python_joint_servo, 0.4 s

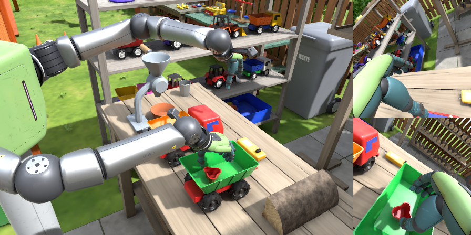R joints 81 -7 -82 48 83 -47 1, 641 220 156, -3 17 -99, 60 80 11, 62, tips 15 8 124, 21 84 125, 4 87 125, -13 84 122, -27 84 109. L joints 108 51 -106 74 -125 99 -83, 628 513 298, 3 17 -99, -17 -97 -17, 93, tips 15 8 124, 21 -101 126, 4 -100 126, -13 -101 121, -28 -100 104. Camera 778 -416 731, -31 77 -55, 93 38 0
right.servo_j([1.407, -0.123, -1.436, 0.845, 1.456, -0.814, 0.020])
right.gripper.move(0.062)
right.move_thumb(0.015, 0.008, 0.124)
right.move_index(0.021, 0.084, 0.125)
right.move_middle(0.004, 0.087, 0.125)
right.move_ring(-0.013, 0.084, 0.122)
right.move_little(-0.027, 0.084, 0.109)
left.servo_j([1.893, 0.888, -1.854, 1.290, -2.178, 1.735, -1.449])
left.gripper.move(0.093)
left.move_thumb(0.015, 0.008, 0.124)
left.move_index(0.021, -0.101, 0.126)
left.move_middle(0.004, -0.100, 0.126)
left.move_ring(-0.013, -0.101, 0.121)
left.move_little(-0.028, -0.100, 0.104)

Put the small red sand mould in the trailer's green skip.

right.servo_j([1.575, 0.036, -1.503, 1.145, 1.515, -0.872, 0.228])
right.gripper.move(0.061)
right.move_index(0.021, 0.085, 0.125)
right.move_middle(0.004, 0.085, 0.125)
right.move_ring(-0.012, 0.085, 0.121)
right.move_little(-0.028, 0.087, 0.109)
left.move_thumb(0.015, 0.008, 0.125)
left.move_middle(0.004, -0.101, 0.126)
left.move_little(-0.028, -0.100, 0.105)
